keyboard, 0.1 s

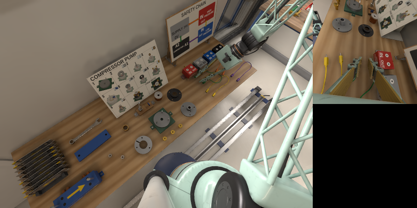R 302 796 546, -56 82 -11, -49 -22 84, 26. Base. Camera 840, 0 92 40, 100 0 0

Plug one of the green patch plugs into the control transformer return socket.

> a1 r2 w1 k3 j1 z8
